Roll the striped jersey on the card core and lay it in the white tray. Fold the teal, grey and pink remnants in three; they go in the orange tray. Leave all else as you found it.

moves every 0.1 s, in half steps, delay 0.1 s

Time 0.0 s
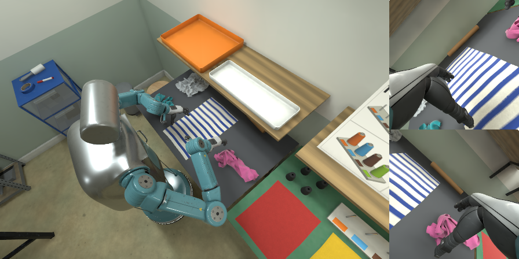C560 R495731350500600500584500554096t515488623i521606624m504606625e490704268 L444734405500600500416500446096t515512623i521394624m504394625e377715441

hold
B501502506
B503507520
B506514537
B509519551
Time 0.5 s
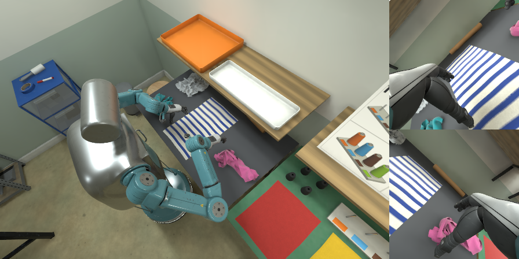C560 R493731360500600500581500559096t515488623i521606624m504606625e493704278 L439734412500600500419500441096t515512623i521394624m504394625e370715444

B510522558
B510521558
B508518551
B506514538
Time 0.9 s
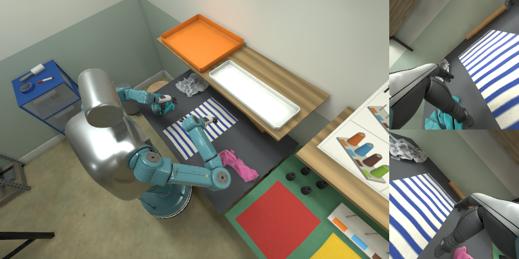C560 R484731389500600500569500572096t515488623i521606624m504606625e497704308 L421735431500600500431500428096t515512623i521394624m504394625e348715450

B503507520
hold
hold
hold
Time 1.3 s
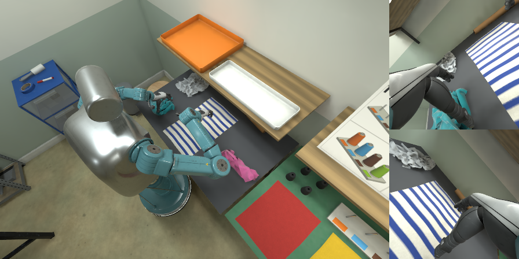C560 R481731394500600500567500574096t515488623i521606624m504606625e498704314 L418734434500600500433500426096t515512623i521394624m504394625e343715451

hold
hold
hold
hold
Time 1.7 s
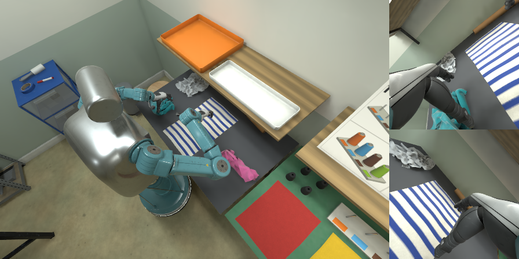C560 R481731395500600500567500574096t515488623i521606624m504606625e498704314 L418734434500600500433500426096t515512623i521394624m504394625e343715451

hold
R514502504500502498500t500503501i500497501m500497500
R531502508502504498500t500508501i500492501m500491500
R550504515504506497500t500512501i500489501m500488500
R564508519505510495500t500512500i500488500m500488500
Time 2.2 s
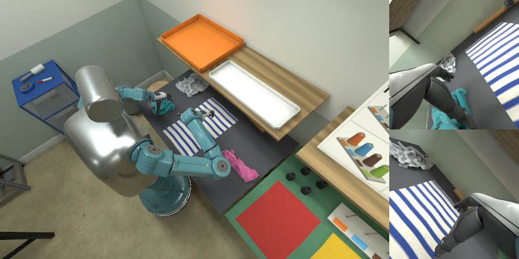C560 R486732396501600501568499573091t515493624i521599626m504600625e498703313 L417734434500600500433500426096t515512623i521394624m504394625e343715451

R576512522505512493500t500508500m500494500
R582514523505512493500t500511501i500494501m500496500
R583518525505512493500t500503500i500499500
R583518527507512493500t500505500i500498500
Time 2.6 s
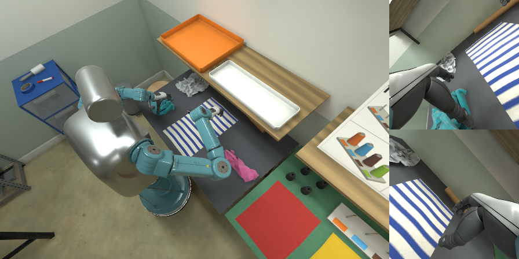C560 R502734401506600504574493567069t515506625i521589626m504591625e498703313 L417734434500600500433500426096t515512623i521394624m504394625e343715451

R583520529507512491500t501518498i500488499m500494499
R581522529507512491500t500499500i500500499m500498500e500500518
R581524529507512491500i500501500m500498500e501500522
R579524531507512493500i500505500e498502528
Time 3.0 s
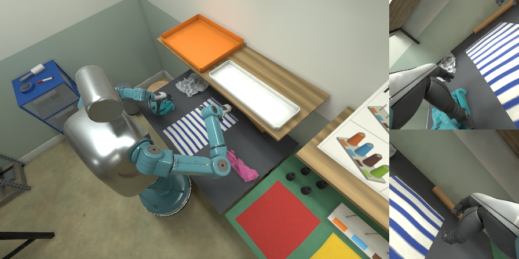C560 R519739408511599507579487560057t516514625i521584625m504588625e498703317 L417734434500600500433500426096t515512623i521394624m504394625e343715451

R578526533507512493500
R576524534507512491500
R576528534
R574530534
